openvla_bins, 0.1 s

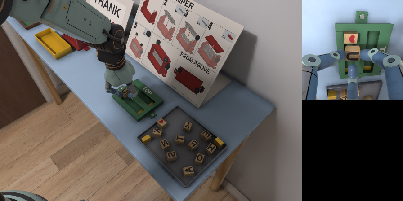R -83 -29 821, 12 53 84, 96 -26 3, 25, tips 0 -22 146, 19 11 146, -15 9 144. Base. Camera 687, -3 -62 -79

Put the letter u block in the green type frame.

128 128 128 128 128 128 17 128 128 128 128 128 128 128 128 128 128 128 128
